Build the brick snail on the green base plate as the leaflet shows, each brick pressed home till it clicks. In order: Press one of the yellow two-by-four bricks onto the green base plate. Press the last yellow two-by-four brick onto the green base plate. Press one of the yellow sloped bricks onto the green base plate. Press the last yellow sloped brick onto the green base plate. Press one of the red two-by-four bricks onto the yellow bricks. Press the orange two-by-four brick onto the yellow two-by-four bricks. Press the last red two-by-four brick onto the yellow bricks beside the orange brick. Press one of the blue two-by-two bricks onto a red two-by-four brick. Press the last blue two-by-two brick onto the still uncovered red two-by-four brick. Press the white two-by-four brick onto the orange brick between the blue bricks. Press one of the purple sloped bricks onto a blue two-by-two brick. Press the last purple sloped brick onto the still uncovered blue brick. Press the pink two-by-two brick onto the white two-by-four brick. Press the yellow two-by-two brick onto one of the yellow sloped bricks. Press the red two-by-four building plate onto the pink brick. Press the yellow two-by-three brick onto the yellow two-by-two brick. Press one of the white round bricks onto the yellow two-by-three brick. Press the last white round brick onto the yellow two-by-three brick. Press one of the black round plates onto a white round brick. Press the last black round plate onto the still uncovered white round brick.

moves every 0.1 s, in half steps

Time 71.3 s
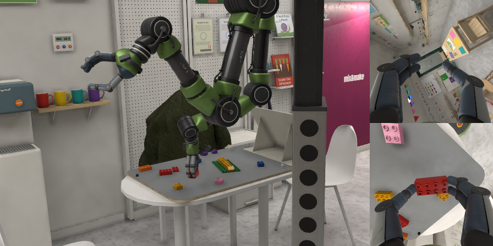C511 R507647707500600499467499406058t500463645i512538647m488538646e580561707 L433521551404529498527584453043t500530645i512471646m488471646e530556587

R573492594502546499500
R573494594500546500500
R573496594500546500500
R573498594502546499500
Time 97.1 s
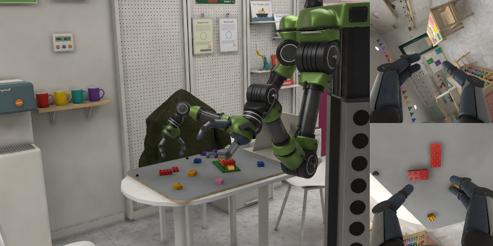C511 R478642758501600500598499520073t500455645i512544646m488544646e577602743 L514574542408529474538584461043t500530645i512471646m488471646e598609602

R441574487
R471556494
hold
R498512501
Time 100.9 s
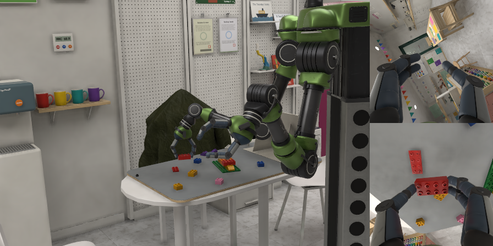C511 R497644766499600500598501520058t500463645i512539647m488539646e594609742 L514574542408529474538584461043t500530645i512471646m488471646e599609602

R629494539
R630498541501498497500
R629500539
R630502541
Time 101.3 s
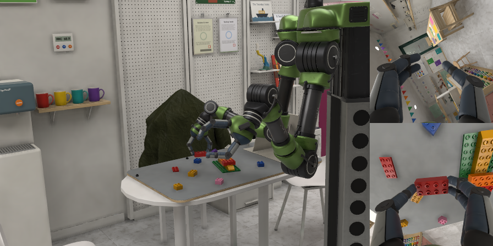C511 R518643772500600500598500521058t500463645i512539647m488539646e609612739 L514574542408529474538584461043t500530645i512471646m488471646e598609602

R627504540
R627508540499498498500
R619512538
R603520531
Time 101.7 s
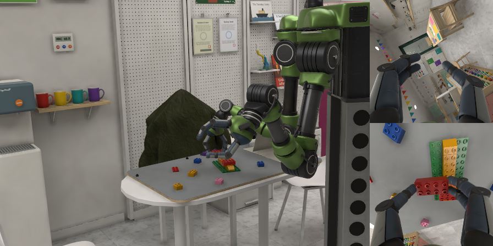C511 R538644779500600500598500522058t500463645i512539647m488539646e621613733 L514574542408529474538584461043t500530645i512471646m488471646e598609602

R575520523
R543514514
hold
hold
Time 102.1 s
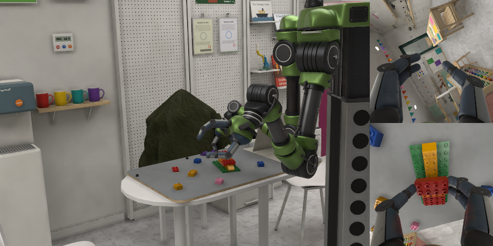C511 R547647782500600500598500522058t500463645i512539647m488539646e625613729 L514574542408529474538584461043t500530645i512471646m488471646e598609602

R503500501
hold
R502500499502500499500
R501506502
R501514502504500500500
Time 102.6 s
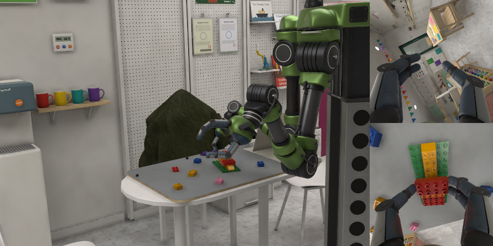C511 R548647782501600500598499522058t500463645i512539647m488539646e626613729 L514574542408529474538584461043t500530645i512471646m488471646e598609602

R502524503
R501528502
R502526499
R502520499
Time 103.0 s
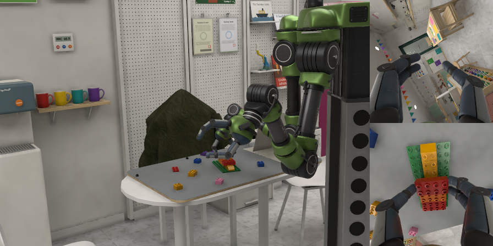C511 R547651782501600502598499522058t500463645i512539647m488539646e627613728 L514574542408529474538584461043t500530645i512471646m488471646e598609602

R503516498
R502514499
R502514499
R502514499
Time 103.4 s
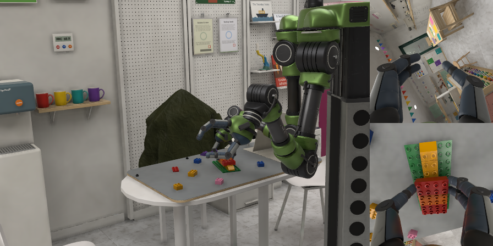C511 R547654782501600502598499522058t500463645i512539646m488539646e627613727 L514574542408529474538584461043t500530645i512471646m488471646e598609602

R503516501
R503520501
R503526501
R504526500
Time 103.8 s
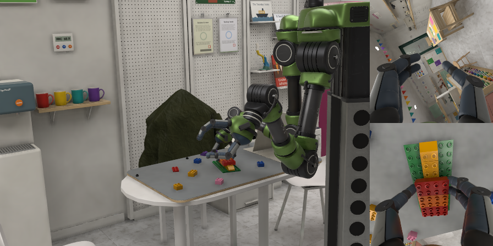C511 R547655782501600502598499522058t500464645i512539646m488539646e627613727 L514574542408529474538584461043t500530645i512471646m488471646e598609602

R504524500
R504520500
R503508501499500498500
R503496501
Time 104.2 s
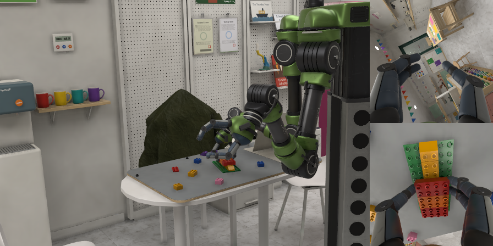C511 R547656782500600502598499522058t500464644i512539646m488539646e627613727 L514574542408529474538584461043t500530645i512471646m488471646e598609602

R503494501
hold
hold
hold
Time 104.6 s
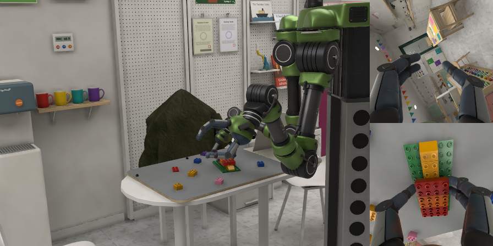C511 R547655782501600502598499522058t500463645i512539646m488539646e627613727 L514574543408529474538584461043t500530645i512471646m488471646e598609602

hold
R501498502
hold
hold
R500498500
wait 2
R501498502
Rt500507499i500494500m500494500
Rt500501500i500499500m500499500
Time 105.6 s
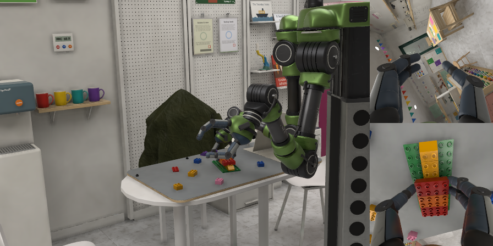C511 R547655782501600502598498522059t500463645i512539646m488539646e627613727 L514574542408529474538584461043t500530645i512471646m488471646e598609602

Rt500498500i500501500m500501500
Rt500497500i500503500m500502500
Rt500497500i500504500m500504500
Rt500493500i500505500m500506500
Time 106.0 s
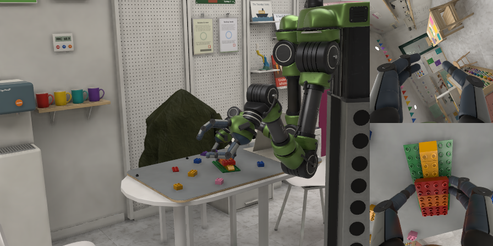C511 R547655782501600502598499522064t500460645i512542646m488541646e627613727 L514574542408529474538584461043t500530645i512471646m488471646e598609602

Ri500503500m500504500
Rm500501500
hold
Rt500500501
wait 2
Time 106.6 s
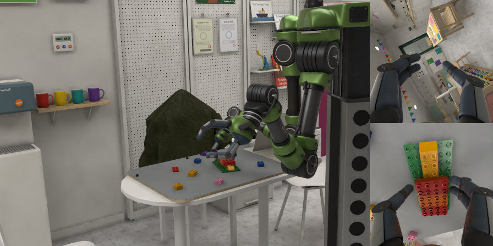C511 R547655782501600502598498522073t500455646i512544646m488545646e627613727 L514574542408529474538584461043t500530645i512471646m488471646e598609602

hold
hold
R503500498
hold
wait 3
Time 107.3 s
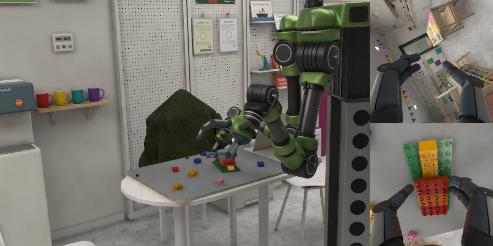C511 R548655781501600502598498522073t500455646i512544646m488544646e627613727 L514574542408529474538584461043t500530645i512471646m488471646e598609602

R498474504500498500500
R488450507500494500500
R466432521500478500500
R443430532498460501500
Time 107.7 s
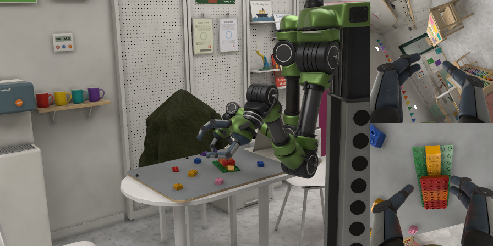C511 R544647783501600502596499528073t500455646i512544646m488544646e624613730 L514574542408529474538584461043t500530645i512471646m488471646e598609602

R421444543497448499500
R407462551497442499500
R398480555497440499500
R396494556498440501500
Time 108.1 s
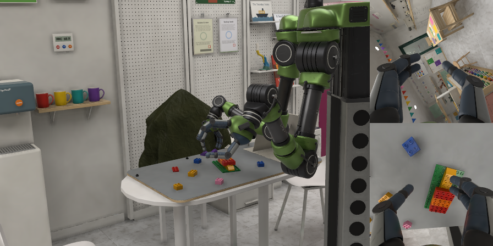C511 R529642791501600501582498557073t500455646i512544646m488544646e608611745 L514574543408529474538584461043t500530645i512471646m488471646e598609602

R398512555498440501500
R403526552498440501500
R424544541498446501500
R449552528498454501500
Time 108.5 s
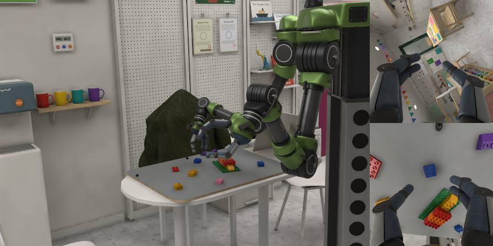C511 R514647799501600500559499581073t500455646i512544646m488544646e591605758 L514574543408529474538584461043t500530645i512471646m488471646e598609602

R475542513498470501500
hold
hold
R500500500
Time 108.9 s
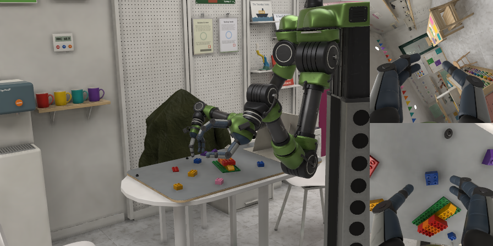C511 R512651800501600500551500586073t500455646i512544646m488544646e587602761 L514574543408529474538584461043t500530645i512471646m488471646e598609602

hold
hold
R503510501t500508500i500491500m500491500
R504520502501502502500t500512500i500488500m500488500
R504528502t500512500i500488500m500488500
